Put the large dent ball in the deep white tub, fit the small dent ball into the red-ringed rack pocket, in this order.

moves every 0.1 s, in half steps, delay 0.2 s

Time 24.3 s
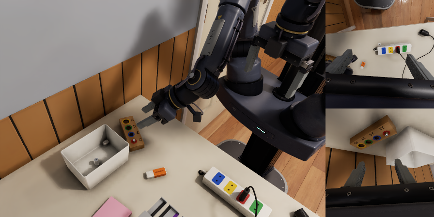C544 R488643382431572511484500401060e555552431 L566592368500600500559500420110e644537371

R501498502
hold
hold
hold
hold
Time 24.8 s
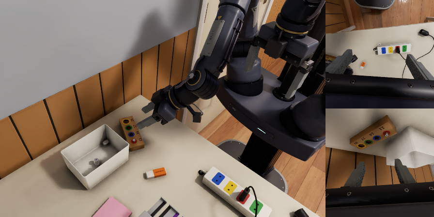C544 R488643382431572511484500401060e555552431 L566592368500600500559500420110e644537371

hold
hold
hold
hold
hold
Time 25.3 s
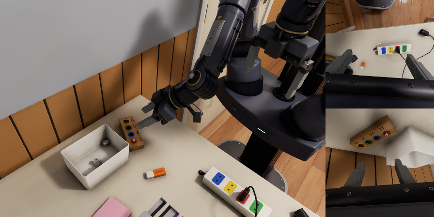C544 R488643382431572511484500401060e555552431 L566592368500600500559500420110e644537371

done
